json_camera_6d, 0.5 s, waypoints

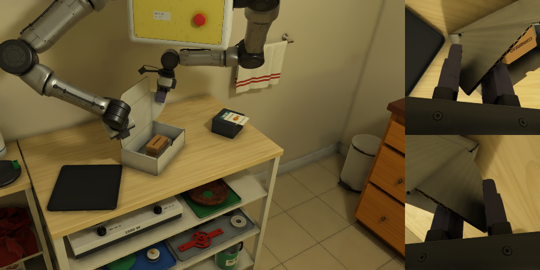R -179 -157 1557, -28 88 39, -12 -44 89, 25. L -296 -10 1325, -14 32 94, 82 -49 29, 25. Base. Camera 912, 5 -84 -55
{"right": {"position": [-0.179, -0.157, 1.557], "rotation": [-0.953, -0.200, -0.229, -0.123, -0.437, 0.891], "gripper": 0.025}, "left": {"position": [-0.296, -0.010, 1.325], "rotation": [-0.551, -0.810, 0.199, 0.823, -0.489, 0.289], "gripper": 0.025}, "base": [0.000, 0.000, 0.000]}

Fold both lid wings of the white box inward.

{"right": {"position": [-0.171, -0.140, 1.534], "rotation": [-0.834, -0.498, 0.237, 0.439, -0.341, 0.831], "gripper": 0.024}, "left": {"position": [-0.272, -0.016, 1.335], "rotation": [-0.791, -0.593, -0.149, 0.419, -0.703, 0.574], "gripper": 0.024}, "base": [0.000, 0.000, 0.001]}
